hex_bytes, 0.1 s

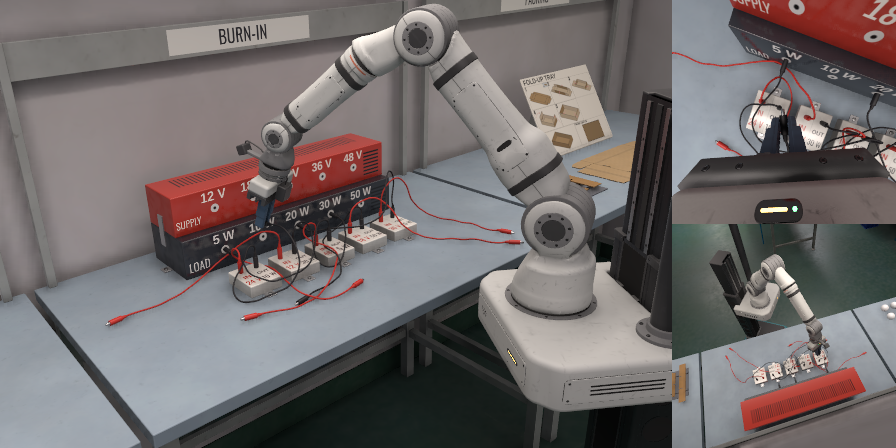R -187 557 1352, -28 94 18, 45 -4 89, 11. Base. Camera 708, -1 39 92, 100 4 0

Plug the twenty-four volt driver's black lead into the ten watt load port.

85C9308707A183994AFF2800800800
